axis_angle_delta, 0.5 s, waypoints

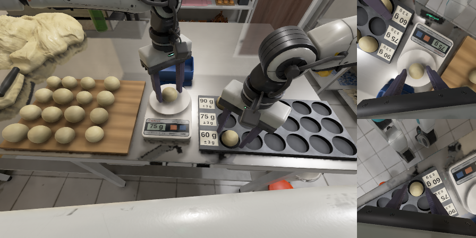R 330 -176 35, 0 0 -100, 70 71 0, 64. L 488 1 64, 0 0 -100, -50 87 0, 67. Base. Head -4 56. Camera 141 -5 420, 56 -4 -83, -7 -100 0

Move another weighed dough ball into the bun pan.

right position: 3.9 4.3 5.4
left position: 0.5 5.4 4.2
head: 0.0 -0.1
